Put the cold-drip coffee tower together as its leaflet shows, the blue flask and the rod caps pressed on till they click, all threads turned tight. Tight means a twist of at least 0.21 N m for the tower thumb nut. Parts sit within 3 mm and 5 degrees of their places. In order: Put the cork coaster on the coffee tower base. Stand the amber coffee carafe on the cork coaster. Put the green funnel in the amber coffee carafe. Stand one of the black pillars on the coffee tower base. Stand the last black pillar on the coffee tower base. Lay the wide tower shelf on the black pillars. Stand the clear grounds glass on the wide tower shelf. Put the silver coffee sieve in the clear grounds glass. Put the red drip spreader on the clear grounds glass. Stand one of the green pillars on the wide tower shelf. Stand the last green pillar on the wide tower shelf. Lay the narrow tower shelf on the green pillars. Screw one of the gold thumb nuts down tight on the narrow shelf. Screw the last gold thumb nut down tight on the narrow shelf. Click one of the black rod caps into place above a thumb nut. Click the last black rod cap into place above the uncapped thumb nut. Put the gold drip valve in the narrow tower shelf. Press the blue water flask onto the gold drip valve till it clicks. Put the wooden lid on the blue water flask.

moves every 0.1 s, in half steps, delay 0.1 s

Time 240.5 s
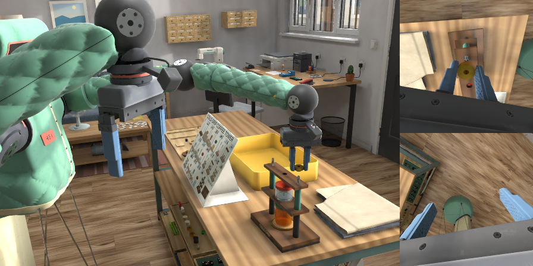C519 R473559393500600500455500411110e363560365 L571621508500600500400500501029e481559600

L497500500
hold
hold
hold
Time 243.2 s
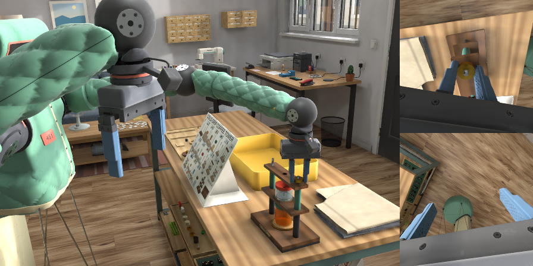C519 R473559392500600500455500411110e363560365 L571630508500600500403500523029e482564601

L498500504500604500500
L498500504500606500500
L498500504500606500500
L498500504500606500500
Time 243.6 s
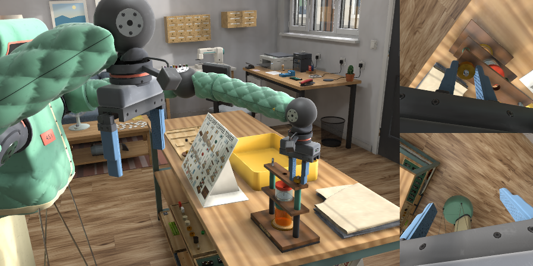C519 R473559392500600500455500411110e363559365 L571630508500600500447500585029e482566601

L500500503499604498500
L500500503499606498500
L500500503499606498500
L498500501500606500500
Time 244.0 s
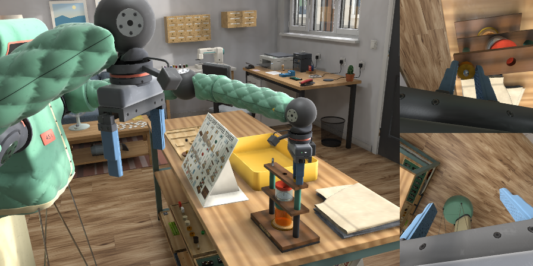C519 R473559392500600500455500411110e363559365 L571630509500600500521500598029e483568602

L498500501500608500500
L500500500499606498500
L497500500497608500500
L497500500497608500500e497514471
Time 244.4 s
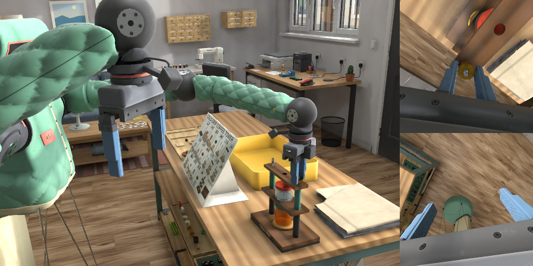C519 R473559392500600500455500411110e363560365 L571630509500600500584500554029e483570602

L497500500499606498500
L497500500500604500500
L496500498500606500500
L496500498498606501500
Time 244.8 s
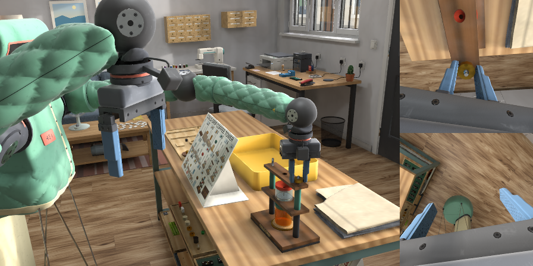C519 R473559392500600500455500411110e363560365 L571630509500600501597500478029e483570601

L494500500498604501500
L494500500498606501500
L496500501500606500500
L497500503500606500490
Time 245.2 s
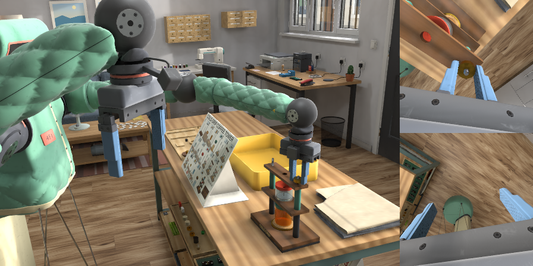C519 R473559392500600500455500411110e363560365 L571631509500600500553501415027e483571601

L497500503498604501490
L497500503498606501490
L496500501500600500500
L496498501500562500500
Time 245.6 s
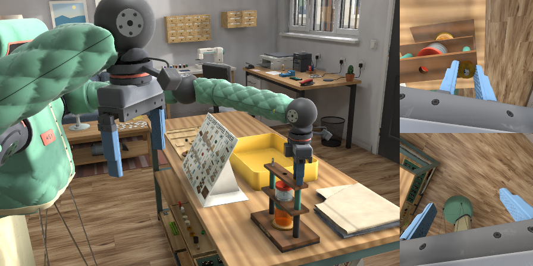C519 R473559392500600500455500411110e363560365 L571631509500600500479500402027e483572602

hold
hold
hold
hold
hold
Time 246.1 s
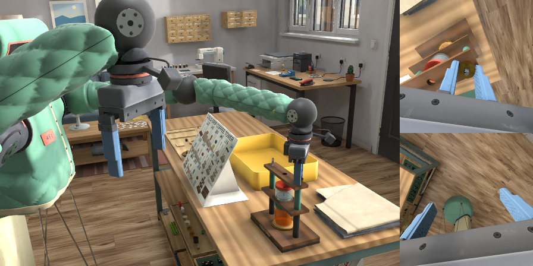C519 R473559392500600500455500411110e363560365 L571631509500600500462500408027e483572602

L496500501500500500511
hold
hold
hold
L498494504500478500500
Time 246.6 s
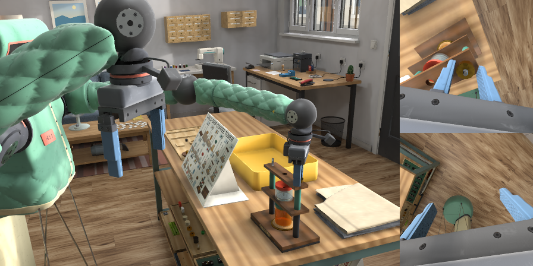C519 R473559392500600500455500411110e363560365 L571631508500600501462501408038e483572602

L498492504500436500500
L497494503500406500500
L497496503499396498500
L497496503499396498500
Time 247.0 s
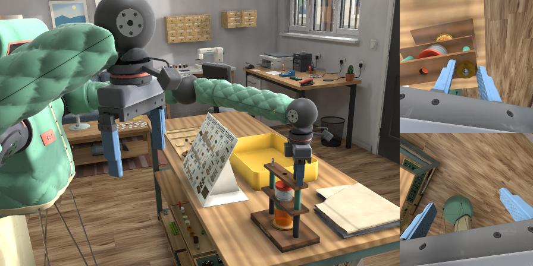C519 R473559392500600500455500411110e363560365 L571631508499600501511501401038e483572602

L498496504500394500500
L497496503500394500500
L496496501500394500500
L497496503500396500500e494504465
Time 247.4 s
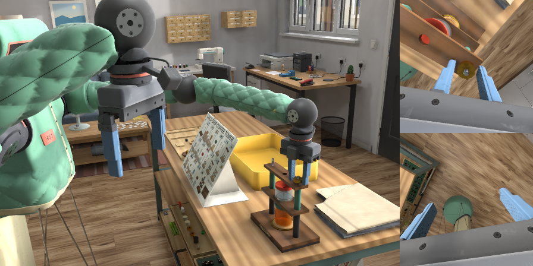C519 R473559392500600500455500411110e363560365 L571631508500600500578500438038e483571601

L497496503499394498500
L497494503499394498500
L495498504500394500500
L497498503500396500500
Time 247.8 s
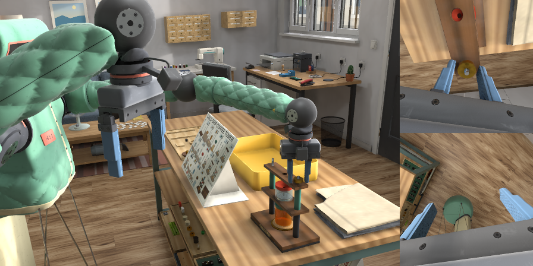C519 R473559392500600500455500411110e363560365 L571630508500600500599500511038e483569602

L497496503500394500500
L497496503500396500500
L497496503500394500500
L497496503500396500500
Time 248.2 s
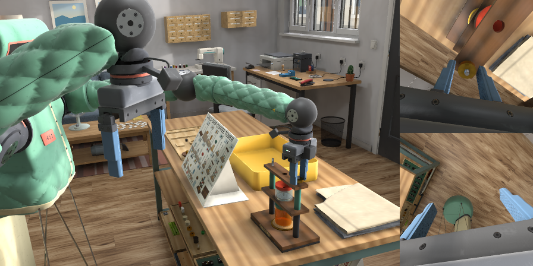C519 R473559392500600500455500411110e363560365 L571631508500600500561500579038e483568602

L498496504500398500500
L497496503502396499500
L497496503502396499500e493500464
L497496503500396500500
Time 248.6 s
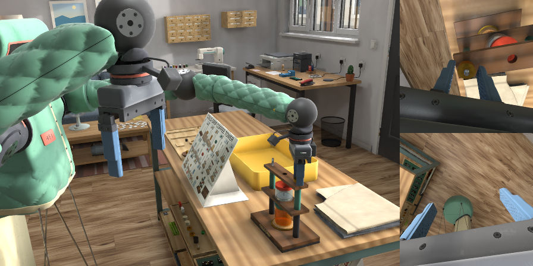C519 R473559392500600500455500411110e363560365 L571631508500600500489500599038e482566601

L497496503499396498500
L497498503500394500500
L498496504500396500500
L497496503500418500500
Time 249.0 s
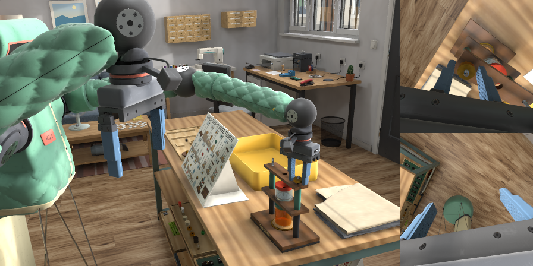C519 R473559392500600500455500411110e363560365 L571631508500600500421500562038e482564601

L495496504500462500500
hold
hold
L497496503500500500482
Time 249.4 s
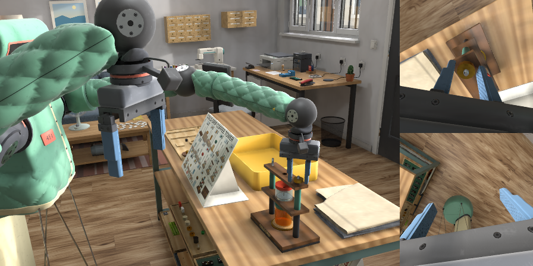C519 R473559392500600500455500411110e363560365 L571630509500600500408500539038e482564601

hold
hold
L497498503
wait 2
L497498503500524500500
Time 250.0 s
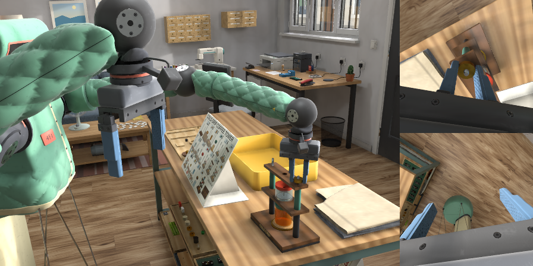C519 R473559392500600500455500411110e363560365 L571630508500600500408500539027e482564600

L497498503500566500490
L497498503500596500500
L497498503500604500500
L497498503500604500500
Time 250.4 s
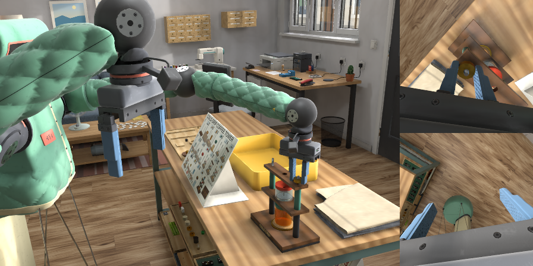C519 R473559392500600500455500411110e363560365 L571630509500600500439500579027e482566601

L497498503500606500500
L497498503500606500500
L497498503498606501500
L497498503498606501500
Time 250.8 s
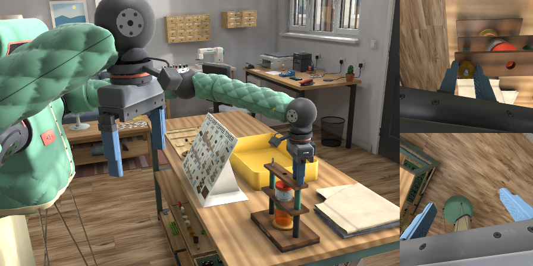C519 R473559392500600500455500411110e363560365 L571631509500600500512500599027e483567602

L497498503500606500500
L497498500500606500500
L497498500500606500500
L497498500498606501500
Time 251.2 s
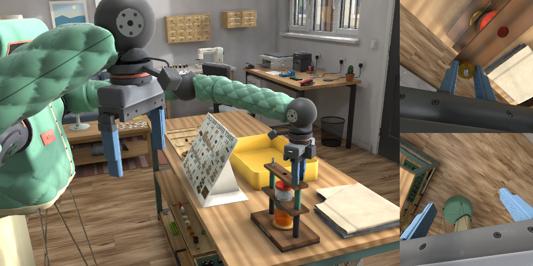C519 R473559392500600500455500411110e363560365 L571631509500600500579500561027e483569602

L496498501498606501500
L496498501500604500500
L496498501500604500500
L496498501498604501500
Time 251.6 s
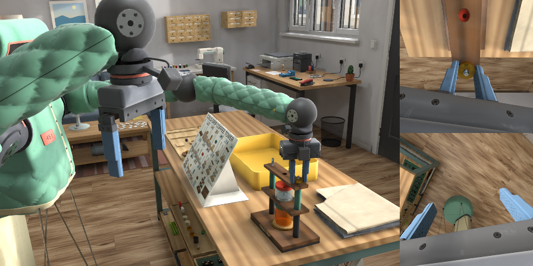C519 R473559392500600500455500411110e363560365 L571631509500600500599500487027e483570602

L496498501498608501500
L496498501498606501500
L496498501500606500500
L496498501500604500500
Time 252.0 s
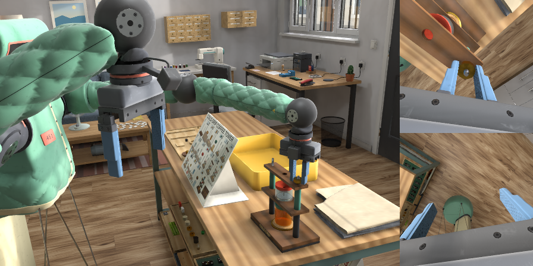C519 R473559392500600500455500411110e363560365 L571631509500600500560500420027e483572602

L496498501500606503500
L496498501500606500500
L496498501500604500500
L494498502500580500500
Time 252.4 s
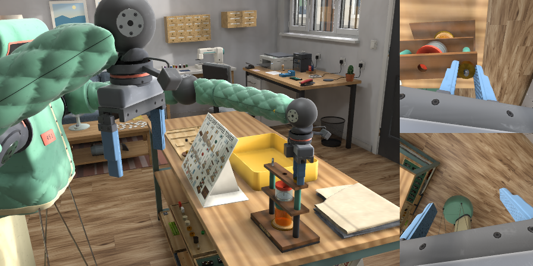C519 R473559392500600500455500411110e363560365 L571631509500600500486500401027e483573602

L494498502500542500500
hold
hold
L494498502500500500511
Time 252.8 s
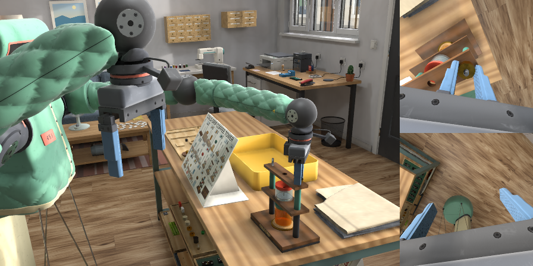C519 R473559392500600500455500411110e363560365 L571631509500600500459500409027e483573602

hold
hold
L497496503
L498496501500492500500
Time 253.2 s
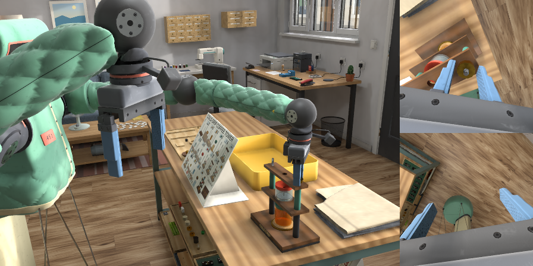C519 R473559392500600500455500411110e363560365 L571631509500600500459500409038e483573602

L498498501500456500500e496504459
L497498503500416500500
L497494503500396500500
L495494504500396500500
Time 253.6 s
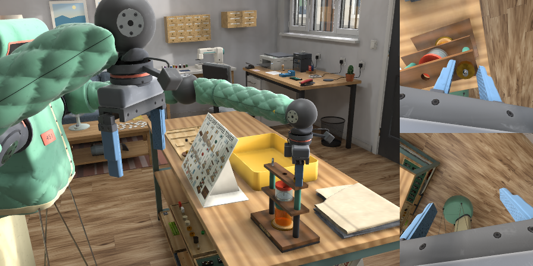C519 R473559392500600500455500411110e363560365 L571631508500600500500500400038e483572602

L495496504500396500500
L498496504500394500500
L498496504499394498500
L497496503499394498500
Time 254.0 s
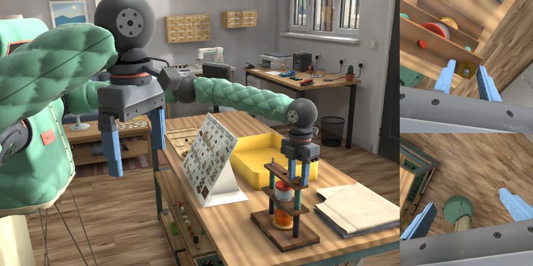C519 R473559392500600500455500411110e363560365 L571631509499600500571501429038e483571602

L497496503500396500500
L497496503500394500500
L497496503500396500500
L497498503500394500500
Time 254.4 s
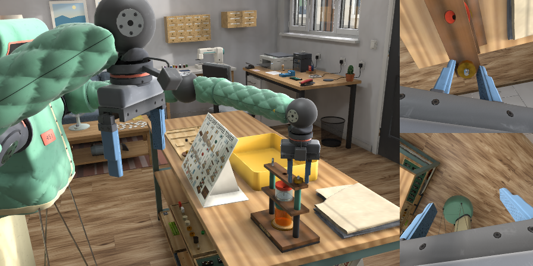C519 R473559392500600500455500411110e363560365 L571631509500600500600500500038e483570602

L496498501500396500500
L497496503499396498500
L497496503499396498500
L498496504500396500500e496502461
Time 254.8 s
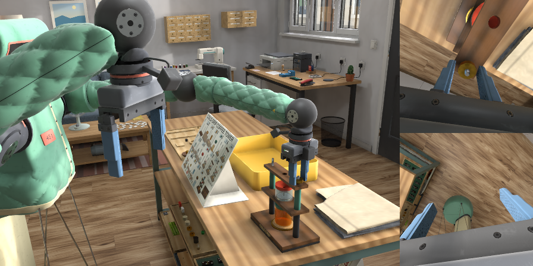C519 R473559392500600500455500411110e363560365 L571631508500600499571500570038e483569602

L497496503500394500500
L497496503500394500500
L497496503500396500500
L497496503500394500500
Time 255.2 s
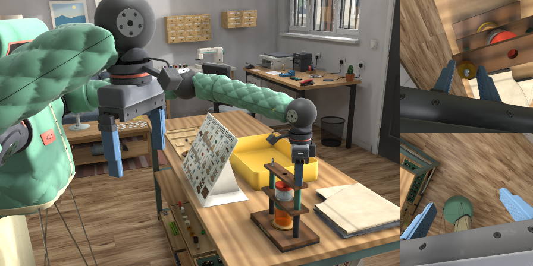C519 R473559392500600500455500411110e363560365 L571631509500600500500500600038e483567601

L497496503500398500500
L497498503500398500500
L497498503500394500500
L495496504500402500500
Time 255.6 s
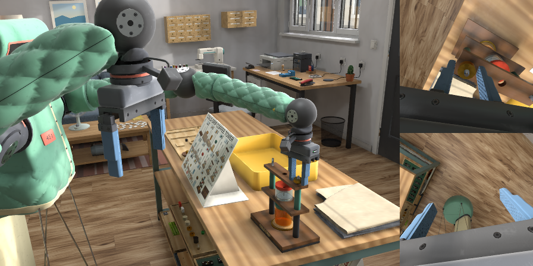C519 R473559392500600500455500411110e363560365 L571631508500600500430500571038e482565601

L495496504500440500500
L498496504500480500500
L497496503500496500500
L497496503500500500482
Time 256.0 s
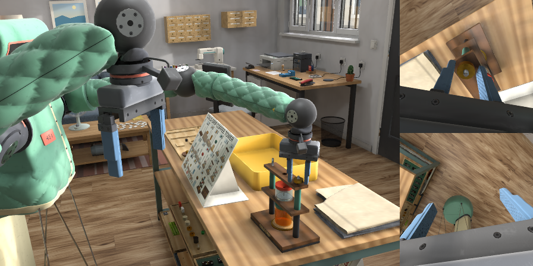C519 R473559392500600500455500411110e363560365 L571631509500600500409500541038e482565601

hold
hold
hold
L497496503500506500500
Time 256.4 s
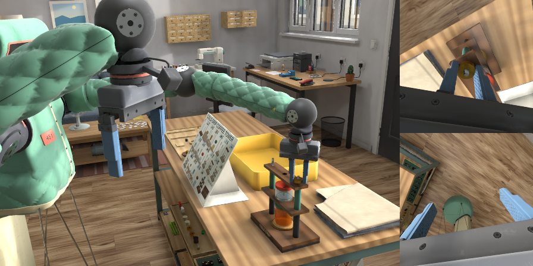C519 R473559392500600500455500411110e363560365 L571631508500600500409500541027e482565601

L497496503500544500500
L497496503500584500490
L497496503500600500500
L497496503500604500500
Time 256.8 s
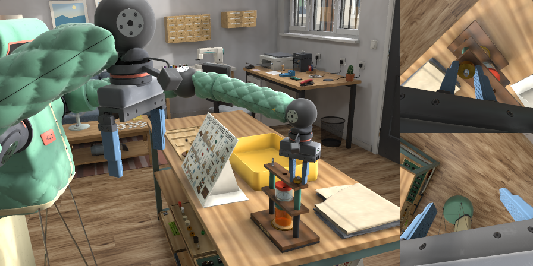C519 R473559392500600500455500411110e363560365 L571631509500600500433500574027e482566601

L497496503500604500500
L497496503500604500500
L497496503500606500500
L497496503500604500500
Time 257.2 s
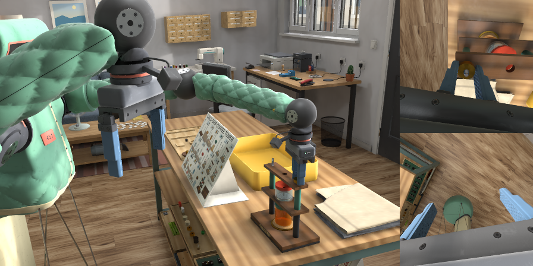C519 R473559392500600500455500411110e363560365 L571631509500600500505500600027e483568602

L497496503500604500500
L497496503500606500500
L496496501500604500500
L496496501500604500500
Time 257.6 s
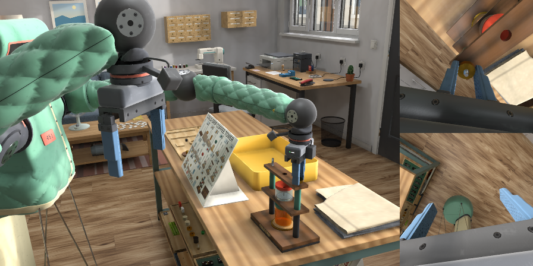C519 R473559392500600500455500411110e363560365 L571631509500600500574500568027e483569602

L496496501500606500500
L496496501500606500500
L496496501500606500500
L496496501500606500500
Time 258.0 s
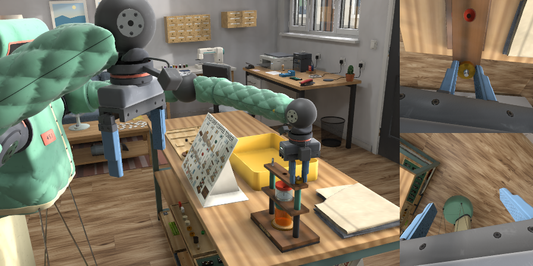C519 R473559392500600500455500411110e363560365 L571631509500600500600500496027e483571602

L496496501500604500500
L496496501500604500500
L496496501500606500500
L496496501500604500500
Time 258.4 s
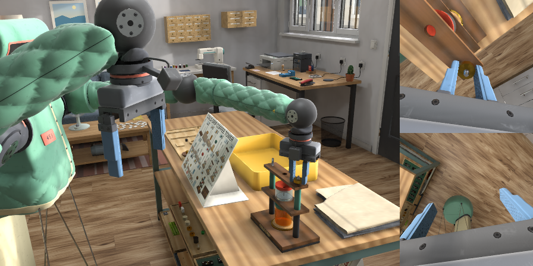C519 R473559392500600500455500411110e363560365 L571631509500600500568500427027e483572602

L496496501500606500500
L496496501500606500500
L496496501500606500500
L496496501500600500500
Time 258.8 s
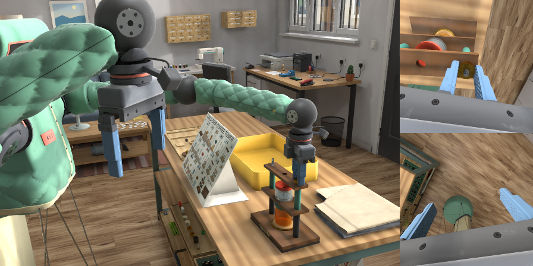C519 R473559392500600500455500411110e363560365 L571631509500600500496500400027e483573602

L494496502500560500500
L494496502500520500500
L494496502500504500500
hold
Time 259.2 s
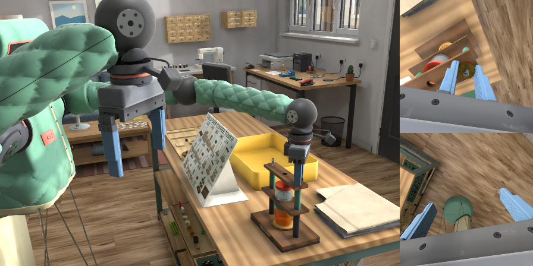C519 R473559392500600500455500411110e363560365 L571631509500600500460500408027e483573602

hold
L494496502500498500511
hold
hold
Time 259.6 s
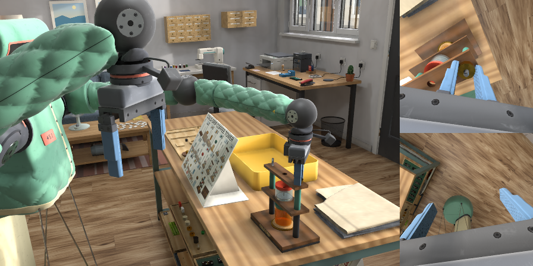C519 R473559392500600500455500411110e363560365 L571631508500600500460500409038e483573603

hold
L498498501500494500500
L498498501500456500500e495504463
L497498503500416500500
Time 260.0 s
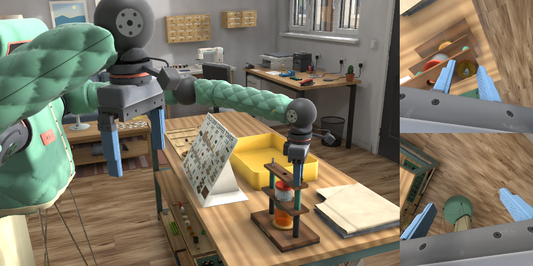C519 R473559392500600500455500411110e363560365 L571631508500600500465500406038e483572602

L498496504500400500500
L498496504500394500500
L497496503500394500500
L497496503500396500500
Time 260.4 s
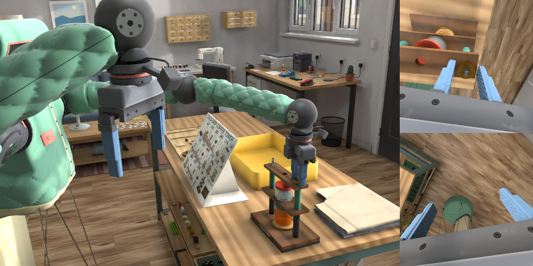C519 R473559392500600500455500411110e363560365 L571631508500600500539500408038e483572601

L497496503500396500500
L497496503500398500500
L495496504499398498500
L495496504499394498500
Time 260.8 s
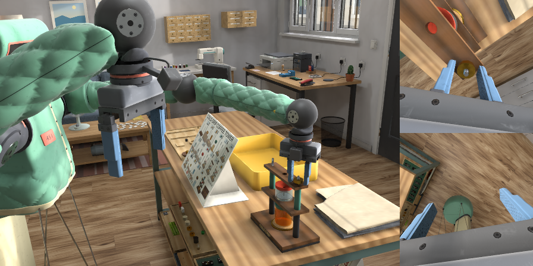C519 R473559392500600500455500411110e363560365 L571631508499600500592501461038e483571602

L497496503500394500500
L498496501500394500500
L497496503500396500500
L497496503500394500500
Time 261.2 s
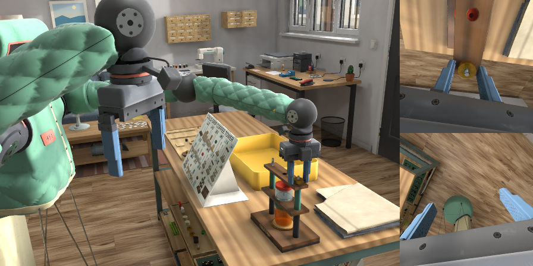C519 R473559392500600500455500411110e363560365 L571631508500600500593500538038e483570602

L497496503500394500500e494502465
L497496503500396500500
L497496503500394500500
L497496503502396499500
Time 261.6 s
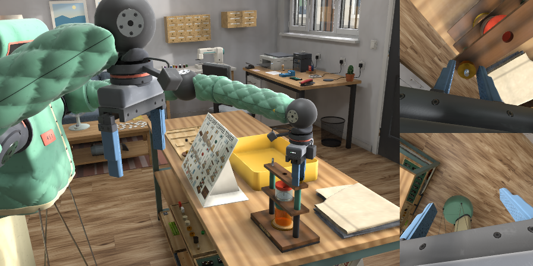C519 R473559392500600500455500411110e363560365 L571631508500600500538501593038e483568601

L498496504502396499500
L497496503500394500500
L497496503500396500500
L497496503500396500500
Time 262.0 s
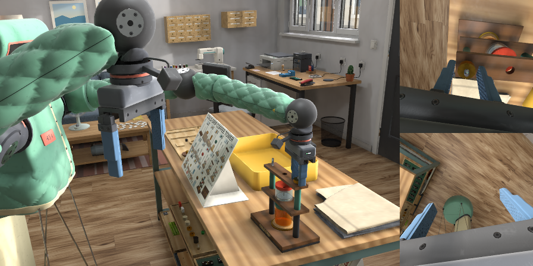C519 R473559392500600500455500411110e363560365 L571631508500600500461500592038e482566601

L495498504500396500500
L495498504500400500500
L497496503500440500500
hold
